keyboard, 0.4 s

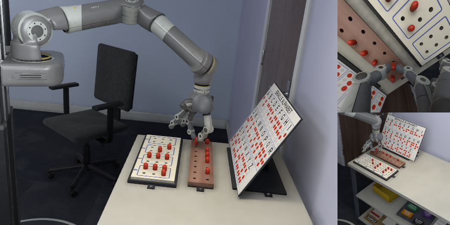R 146 539 1322, 0 100 0, -64 0 77, 10, tips 0 -18 175, 30 118 162, 0 14 178, -30 115 165. Camera 1426, 2 32 95, 100 -7 0

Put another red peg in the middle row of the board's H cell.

> a38 r19 w7 x10 index 0 -10 6 ring 0 -6 4
